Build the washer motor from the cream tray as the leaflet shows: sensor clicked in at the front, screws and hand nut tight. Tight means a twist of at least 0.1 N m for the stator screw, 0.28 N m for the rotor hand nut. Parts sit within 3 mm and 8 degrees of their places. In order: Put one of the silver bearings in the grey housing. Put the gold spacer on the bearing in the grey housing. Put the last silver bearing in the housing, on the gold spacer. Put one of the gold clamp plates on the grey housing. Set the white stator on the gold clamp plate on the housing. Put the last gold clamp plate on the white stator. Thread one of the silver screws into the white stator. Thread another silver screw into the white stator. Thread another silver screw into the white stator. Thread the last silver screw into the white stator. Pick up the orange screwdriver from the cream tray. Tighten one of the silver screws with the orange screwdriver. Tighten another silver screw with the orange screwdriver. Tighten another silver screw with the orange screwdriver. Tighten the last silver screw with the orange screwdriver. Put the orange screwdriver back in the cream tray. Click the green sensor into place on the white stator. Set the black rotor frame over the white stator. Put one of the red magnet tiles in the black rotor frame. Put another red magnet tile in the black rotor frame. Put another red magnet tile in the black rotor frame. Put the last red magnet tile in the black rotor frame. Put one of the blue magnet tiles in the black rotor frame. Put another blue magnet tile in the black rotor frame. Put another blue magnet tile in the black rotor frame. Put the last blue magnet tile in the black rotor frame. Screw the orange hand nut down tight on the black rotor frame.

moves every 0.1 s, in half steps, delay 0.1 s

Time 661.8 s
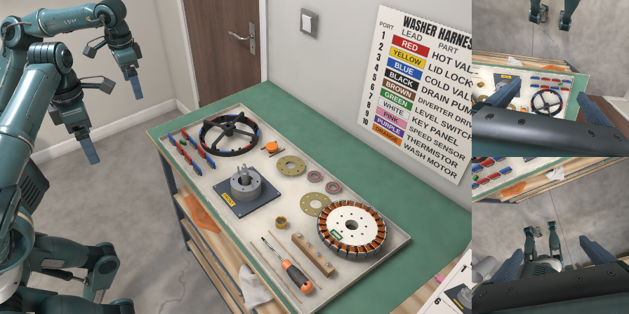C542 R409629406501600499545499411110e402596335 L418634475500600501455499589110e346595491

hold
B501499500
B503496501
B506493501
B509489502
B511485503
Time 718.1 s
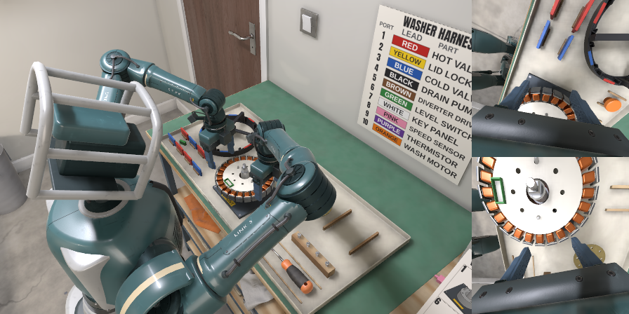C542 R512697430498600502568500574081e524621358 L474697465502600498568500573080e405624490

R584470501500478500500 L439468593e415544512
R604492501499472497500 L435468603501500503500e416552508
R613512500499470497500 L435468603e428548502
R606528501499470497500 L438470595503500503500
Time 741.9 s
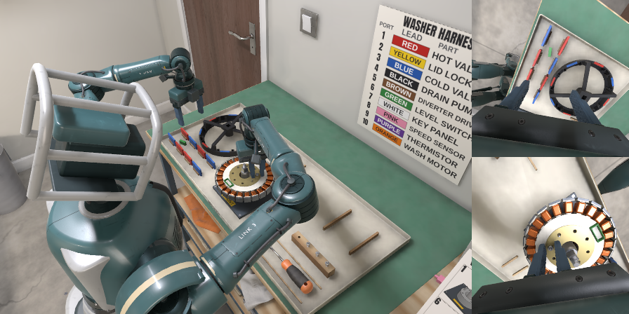C542 R504697444500600500404500471018e522641371 L450684504500600500568500573080e376640491

R500500500500380500500e500502500
R500500500500380500500
R500500500502380501500
R500500500500380500500
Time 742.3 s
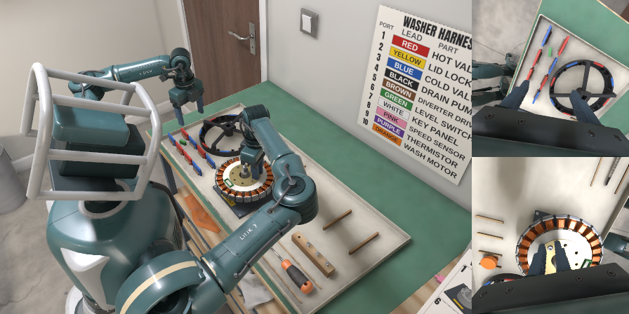C542 R504697444500600500462500408018e522642371 L450684504500600500568500573080e376640491

R500500500501380498500
R499500502503378499500
R500500500500380500500
R500500500500380500500
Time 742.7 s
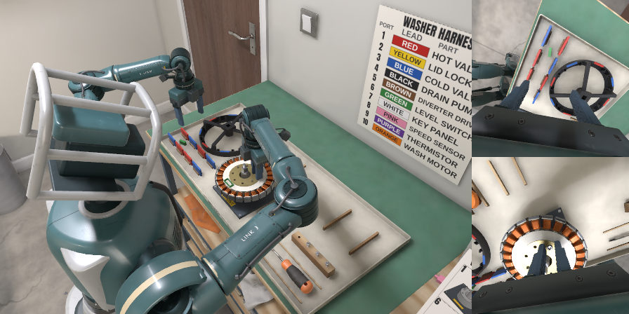C542 R504697444500600500547500412018e522644371 L450684504500600500568500573080e376640491

R498500499500380500500
R500500500501380498500
R500500500503390499500
R500500500500430500500
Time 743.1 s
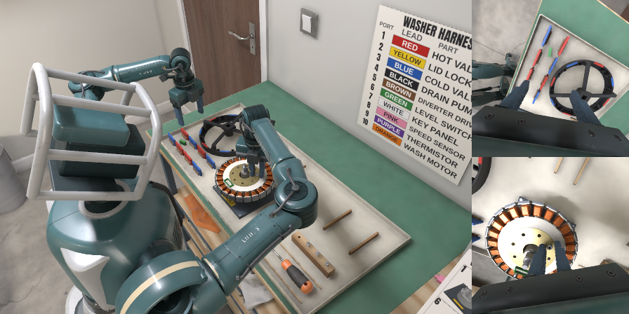C542 R504697444500600500598500480018e522646372 L450684504500600500568500573080e376640491

R500500500500474500500
hold
R500500500500500500500
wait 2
R500500500500500500482
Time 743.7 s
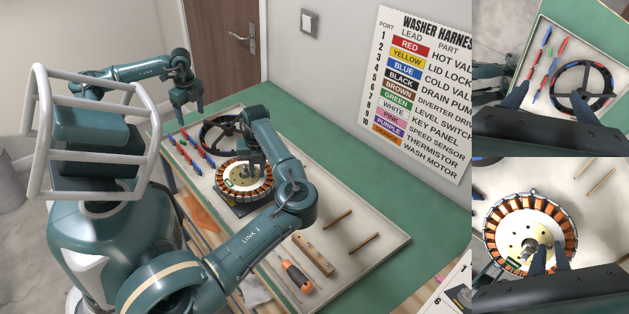C542 R504697444500600500600500501018e523646372 L450684504500600500568500573080e376640491

hold
hold
hold
R500500500500508500500
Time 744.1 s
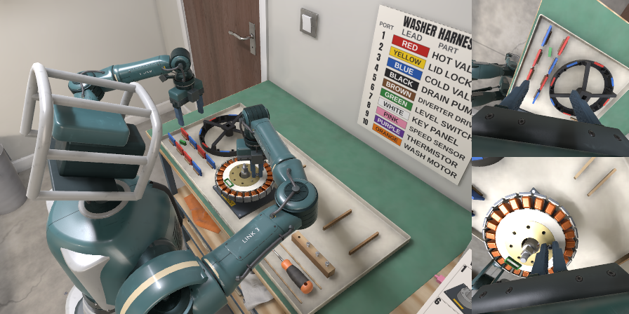C542 R504697444500600500600500501010e522646372 L450684504500600500568500573080e376640491

R500500500500550500500
R500500500500594500500
R500500500498616499500
R500500500497620501500
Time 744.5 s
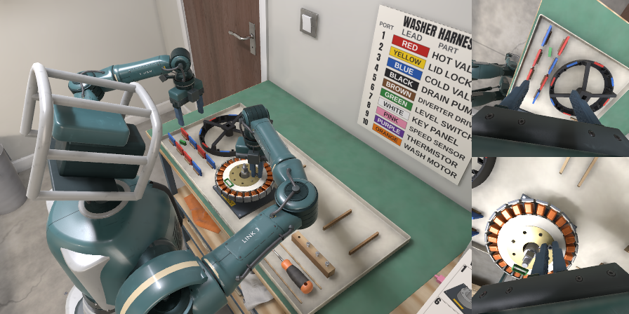C542 R504697444500600500594500467010e523646372 L450684504500600500568500573080e376640491

R500500500499620502500
R500500500500620500500e500484496
R500500500500620500500
R500500500497618501500
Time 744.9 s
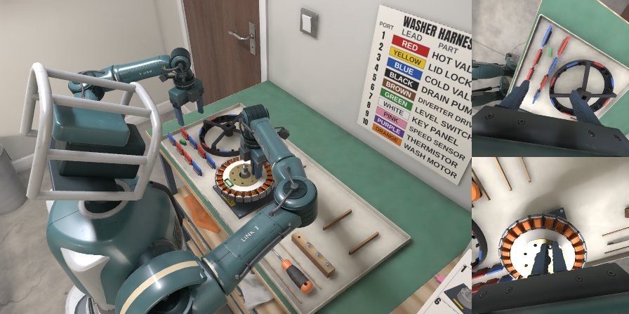C542 R504697444500600500534500406010e522644372 L450684504500600500568500573080e376640491

R501500498497620501500
R501500498499620502500
R501500498499620502500
R501500498497620501500
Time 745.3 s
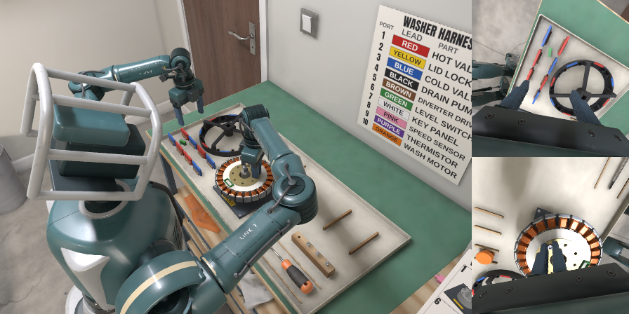C542 R504697445500600501449500414010e522642372 L450684504500600500568500573080e376640491

R501500498497620501500
R501500498497620501500
R501500498497620501500
R499500497497620501500
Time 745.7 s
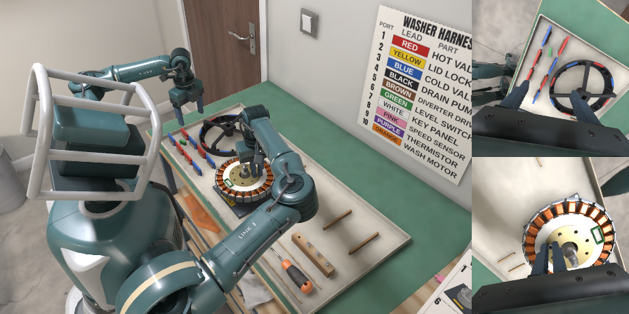C542 R504697445500600501401500484010e522640371 L450684504500600500568500573080e376640491

R499500497497620501500
R498500499497620501500
R498500499499620502500
R500500500499618502500
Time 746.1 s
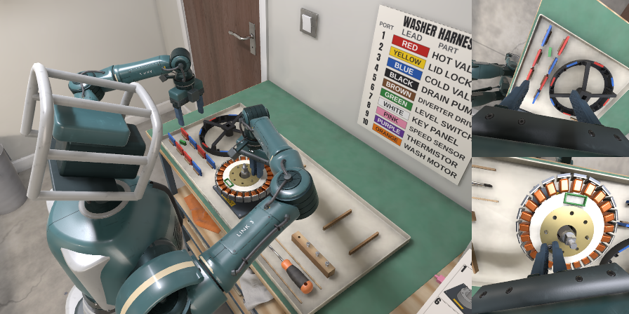C542 R504697445500600501425500566010e521638372 L450684504500600500568500573080e376640491

R500500500499620502500
R500500500499620502500
R500500500499618502500
R500500500499620502500
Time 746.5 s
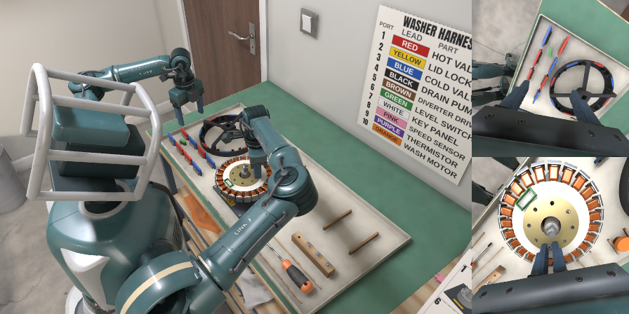C542 R505698444500600501503499600010e520635371 L450684504500600500568500573080e376640491

R500500500497622501500
R500500500497612501500e488478503
R500500500500570500500
R500500500500526500500
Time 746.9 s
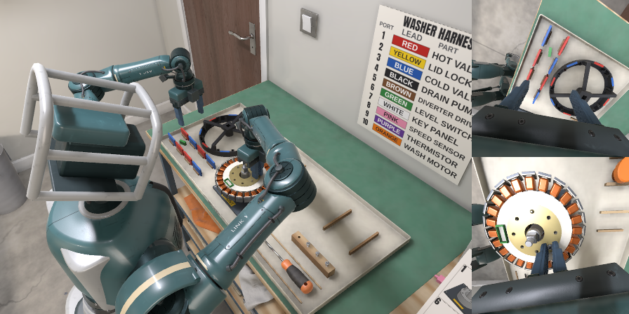C542 R504698444500600500578500563010e518631372 L450684504500600500568500573080e376640491

hold
hold
R502500501500500500510
R502500501500500500509
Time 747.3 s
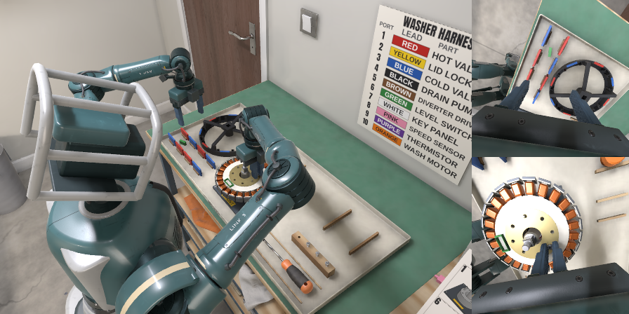C542 R504698444500600500585500553010e518630372 L450684504500600500568500573080e376640491

hold
hold
R498500499500474500500
R500500500500428500500
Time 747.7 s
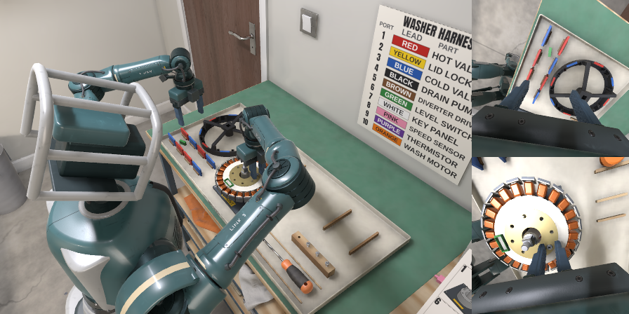C542 R505698444500600500584500555019e518630372 L450684504500600500568500573080e376640491

R500500500500392500500
R502500501503382499500
R499500502503382499500
R500500500500380500500
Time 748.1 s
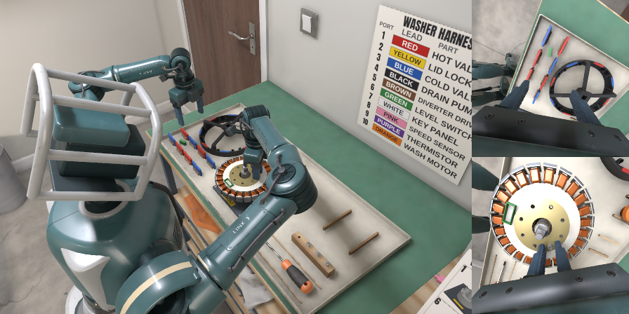C542 R505698444500600501523499597019e519633371 L450684504500600500568500573080e376640491

R499500502500378500500
R499500502501380498500
R500500500503382499500
R498500499502380501500
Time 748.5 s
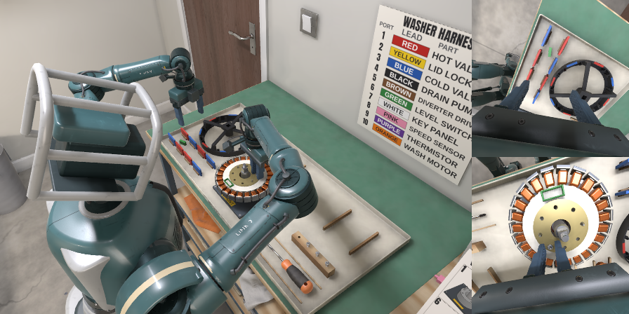C542 R504698445500600500439500579019e520637372 L450684504500600500568500573080e376640491

R498500499500380500500
R500500500501380498500
R500500500503380499500
R500500500502380501500
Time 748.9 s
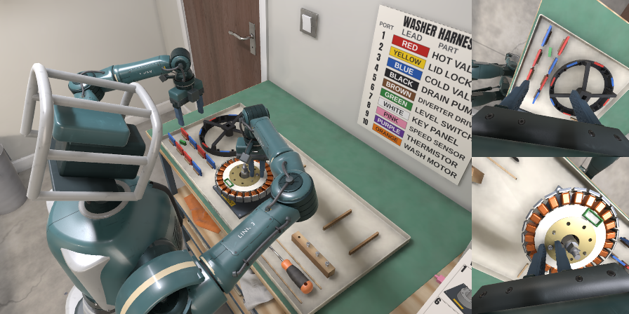C542 R504697445500600500400500503019e521640372 L450684504500600500568500573080e376640491

R500500500500380500500
R500500500501380498500e500502500
R500500500503382499500
R500500500502380501500
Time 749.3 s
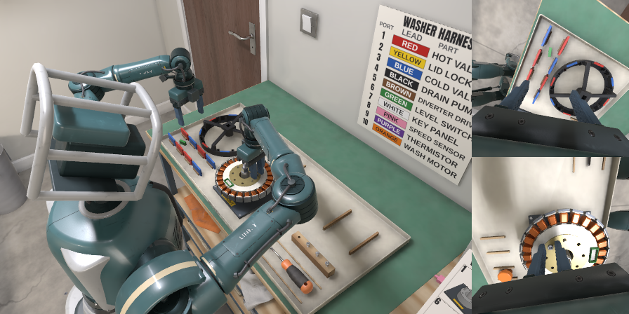C542 R504697445500600500434500425019e522642372 L450684504500600500568500573080e376640491

R501500498500380500500
R500500500501380498500
R500500500503380499500
R500500500500380500500
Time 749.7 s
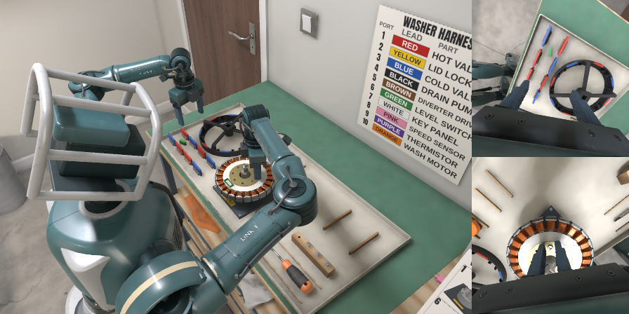C542 R504697445500600500516500401019e522644372 L450684504500600500568500573080e376640491

R500500500500380500500
R500500500500380500500
R500500500503380499500
R500500500503380499500
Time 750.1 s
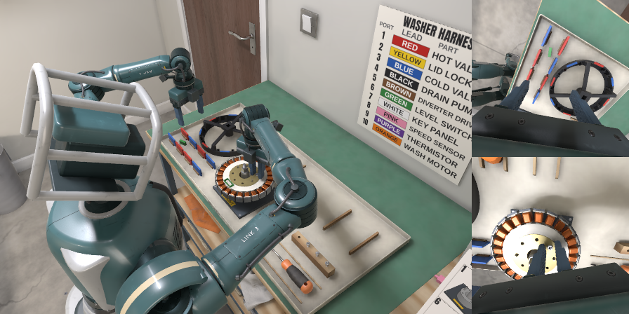C542 R504697444500600500586500449019e522645372 L450684504500600500568500573080e376640491

R500500500500408500500
R500500500500454500500
hold
hold
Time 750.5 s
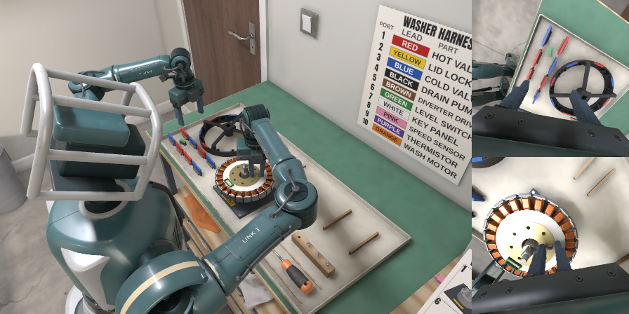C542 R504697444500600500600500500019e522647372 L450684504500600500568500573080e376640491

R500500500500500500481
hold
hold
hold
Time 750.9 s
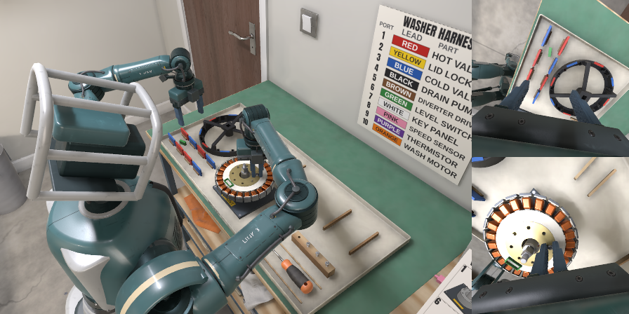C542 R504697444500600500600500501010e522647372 L450684504500600500568500573080e376640491

R500500500500508500500
R500500500498550499500
R500500500498594499500
R503500499498614499500
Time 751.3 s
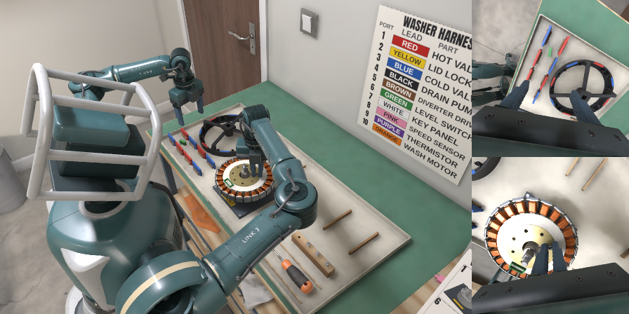C542 R504697444500600500597500476010e522646372 L450684504500600500568500573080e376640491

R503500499500618500500
R503500499500620500500e501488498
R503500499498620499500
R503500499498620499500
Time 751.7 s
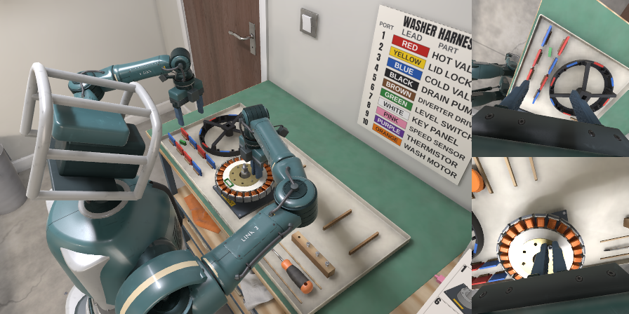C542 R504697444500600500545500411010e522645372 L450684504500600500568500573080e376639491

R503500499498620499500
R503500499498620499500
R502500496498620499500
R502500496498620499500
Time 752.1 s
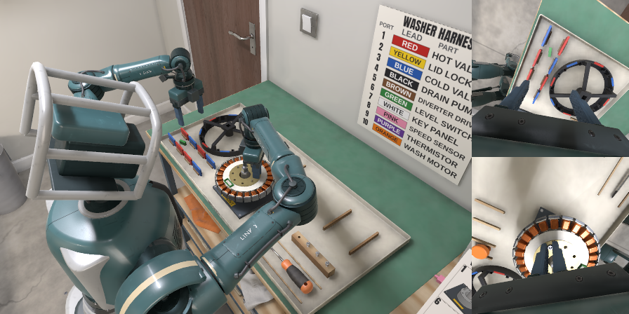C542 R504697445500600500460500409010e522643372 L450684504500600500568500573080e376639491

R502500496498620499500
R502500496498620499500
R502500496497620501500
R502500496497620501500e496484500
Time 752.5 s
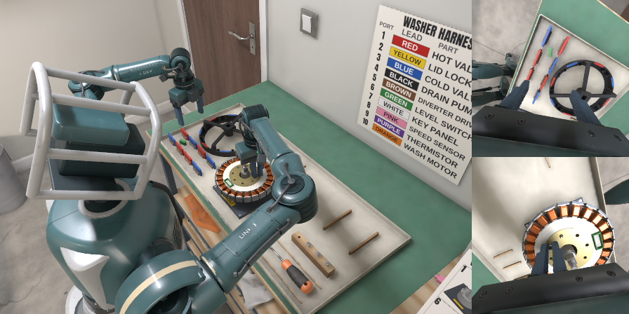C542 R504697445501600500404501473010e522641372 L450684504500600500568500573080e376639491

R501500498497620501500
R501500498498620499500
R499500497498620499500
R499500497498620499500
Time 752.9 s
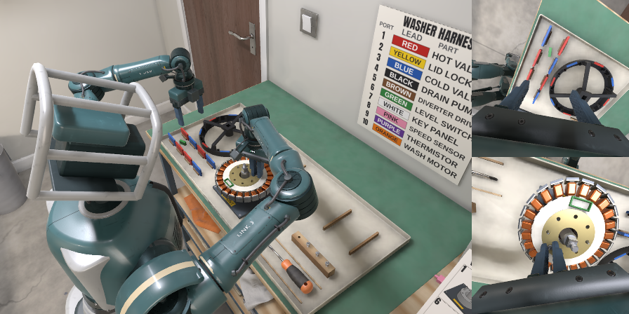C542 R504698445500600500418500557010e521639372 L450684504500600500568500573080e376640491

R499500497497620501500
R501500498497620501500
R501500498497620501500
R501500498497618501500
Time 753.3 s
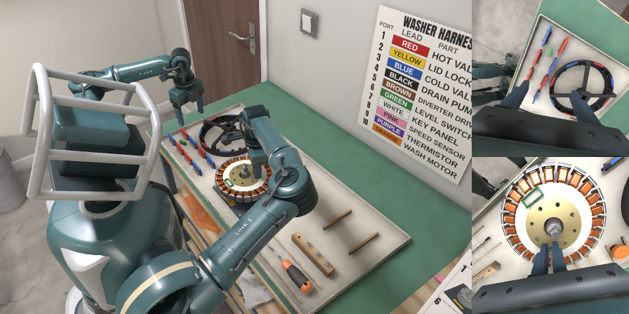C542 R504698444500600500492500600010e520636372 L450684504500600500568500573080e376640491

R500500500498620499500
R500500500498620499500
R500500500497612501500
R500500500497572501500
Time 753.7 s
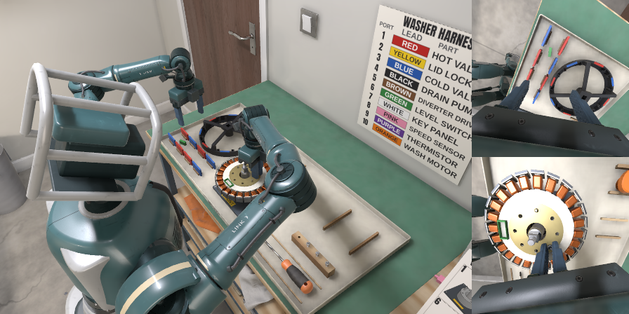C542 R504698444500600500571500570010e519633372 L450684504500600500568500573080e376640491

hold
R500500500500504500500
hold
hold
R500500500500500500510
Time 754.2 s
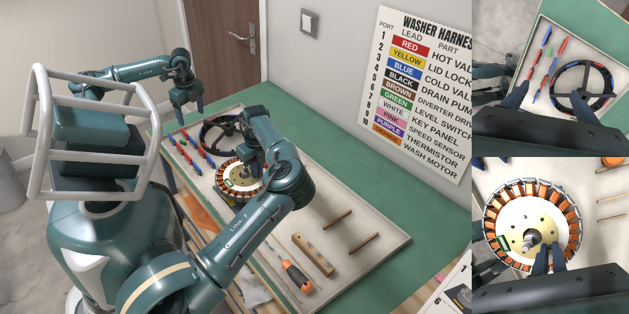C542 R504698444500600500585500553010e518631372 L450684504500600500568500573080e376640491

R500500500500500500509
hold
hold
R500500500500492500500
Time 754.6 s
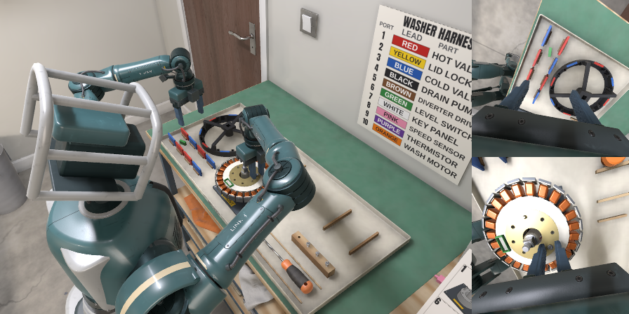C542 R504698444500600500585500553019e518631372 L450684504500600500568500573080e376640491

R500500500500450500500
R500500500503406499500
R500500500503386499500
R501500498501382498500
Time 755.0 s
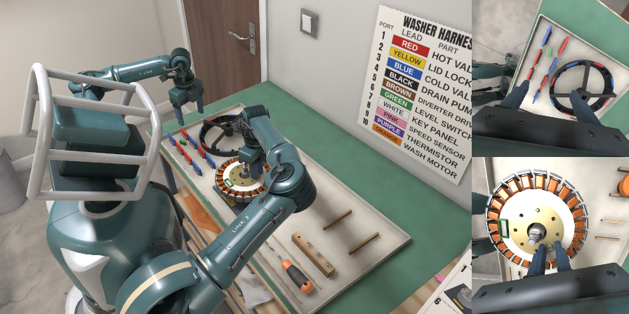C542 R504698444500600500552500585019e519633372 L450684504500600500568500573080e376640491

R500500500500380500500
R500500500500380500500
R500500500501380498500
R500500500501380498500
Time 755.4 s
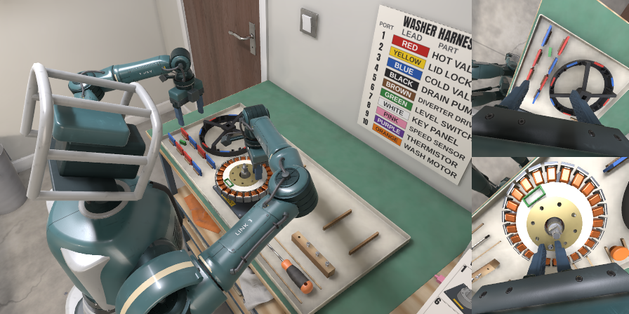C542 R504698444500600500468500595019e520636372 L450684504500600500568500573080e376640491

R500500500500380500500
R500500500502380501500e503504497
R500500500502380501500
R500500500503380499500
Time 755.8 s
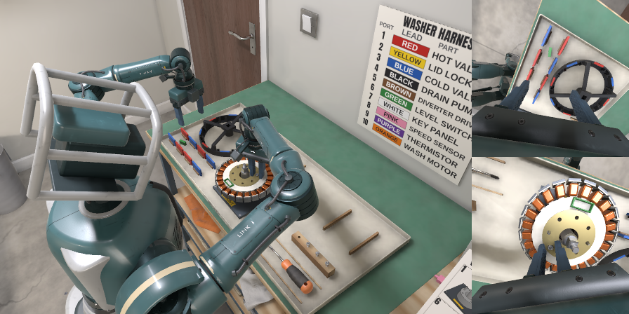C542 R504698444500600500407500536019e521639372 L450684504500600500568500573080e376640491

R500500500501380498500
R500500500501380498500
R500500500500380500500
R500500500500380500500
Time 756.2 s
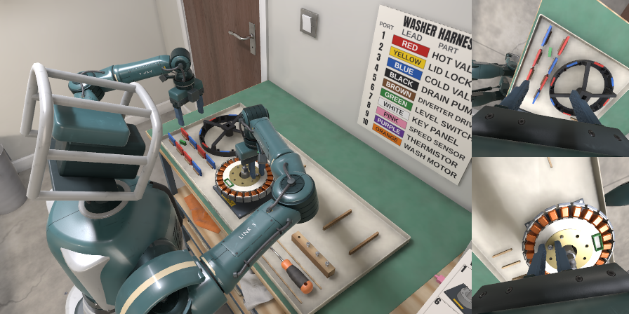C542 R504698444501600500413501450019e522641372 L450684504500600500568500573080e376640491

R500500500500380500500
R500500500500380500500
R500500500502380501500
R500500500503380499500
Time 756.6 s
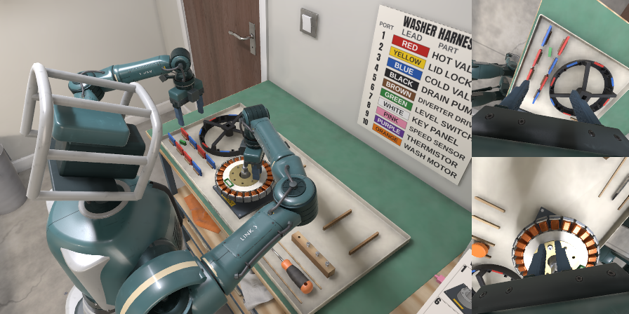C542 R504697444500600500483500401019e522643372 L450684504500600500568500573080e376640491

R500500500501380498500
R500500500501380498500
R500500500500380500500
R500500500500380500500
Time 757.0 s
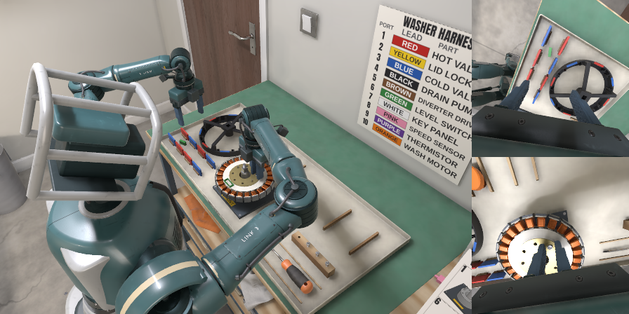C542 R504697444500600500565500424019e522645372 L450684504500600500568500573080e376640491

R500500500500380500500
R500500500501386498500
R500500500501428498500
R500500500500474500500
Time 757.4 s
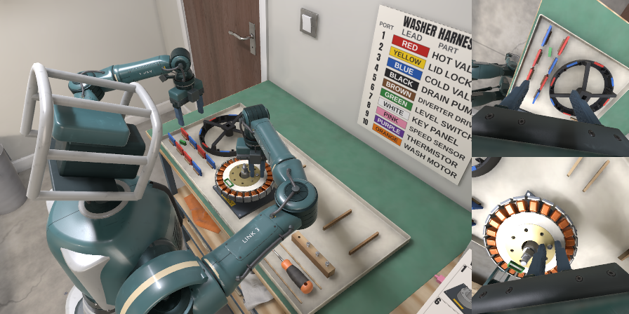C542 R504697444500600500600500496019e522646372 L450684504500600500568500573080e376640491

hold
hold
R500500500500500500482
hold
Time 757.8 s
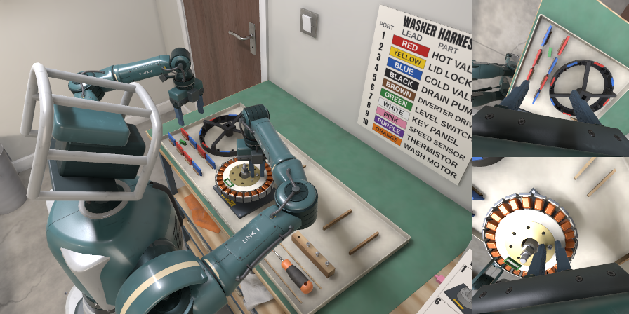C542 R504697444500600500600500501019e522647372 L450684504500600500568500573080e376640491

hold
hold
R500500500500510500500
R500500500500550500500
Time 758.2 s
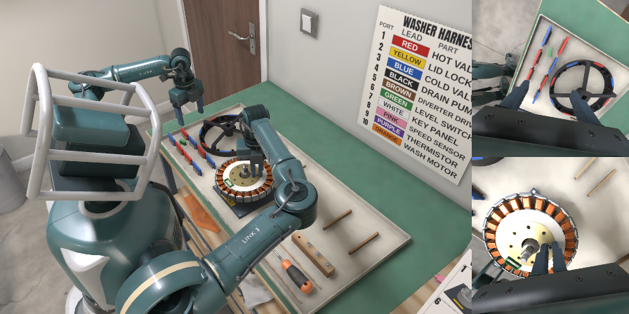C542 R504697444500600500600500501010e522647372 L450684504500600500568500573080e376640491

R500500500500594500500
R500500500499614502500
R501500498497620501500e498486499
R501500498497620501500
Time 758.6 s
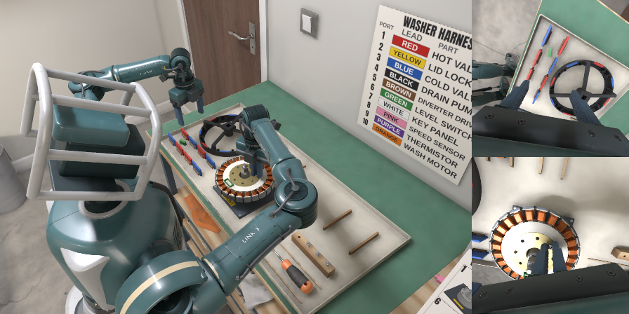C542 R504697444500600500579500438010e522646372 L450684504500600500568500573080e376640491

R501500498497620501500
R501500498497620501500
R501500498497620501500
R499500497498620499500
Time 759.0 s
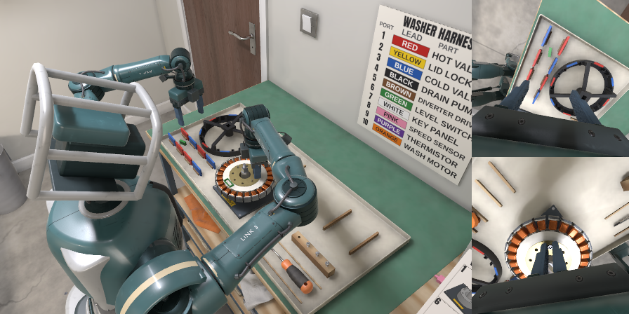C542 R504697444499600500503500400010e522644372 L450684504500600500568500573080e376640491

R499500497498622499500
R499500497497620501500
R499500497497620503500
R499500497497620503500
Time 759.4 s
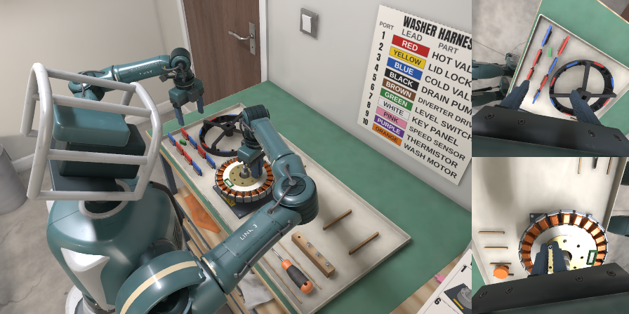C542 R504697445500600501424500435010e522642371 L450684504500600500568500573080e376640491

R499500497497618501500
R498500499497620501500
R498500499497620501500
R498500499497620503500
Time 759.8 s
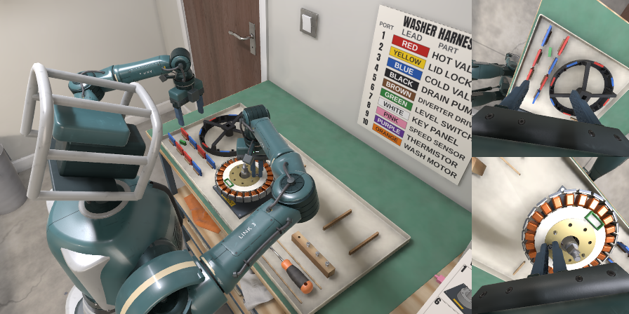C542 R504698445500600501402499517010e522640371 L450684504500600500568500573080e376640491

R498500499497620503500
R498500499497620501500
R498500499497620501500
R498500499497620501500
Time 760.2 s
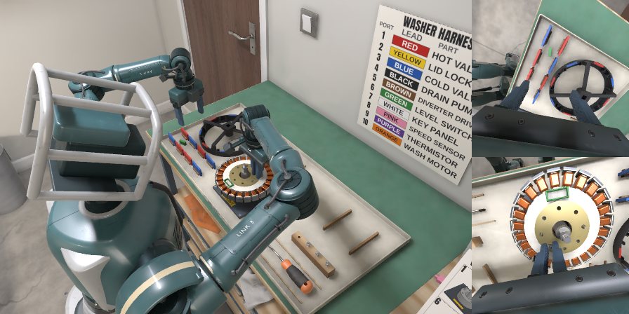C542 R504698445500600501451499587010e521638371 L450684504500600500568500573080e376640491

R500500500497620501500
R500500500497620501500e491478501
R500500500498618499500
R500500500498620499500
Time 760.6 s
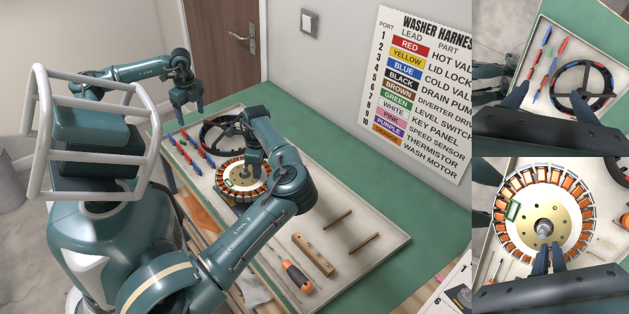C542 R504698444500600501536500593010e520634371 L450684504500600500568500573080e376640491

R500500500499612502500
R500500500499570502500
R500500500500528500500
hold
